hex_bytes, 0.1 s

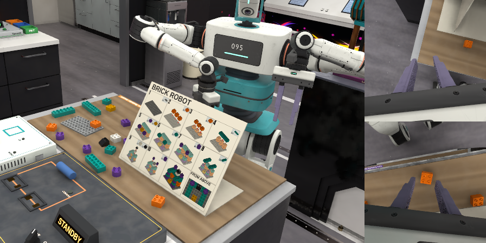R 123 679 1324, -1 100 0, 45 1 -89, 50. L 367 521 1115, -13 94 -32, -92 0 38, 40. Base. Camera 748, 3 44 90, 100 -6 0

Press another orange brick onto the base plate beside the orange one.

8067FF81B7FC7F581E9C5800800800800800800AF3800800800
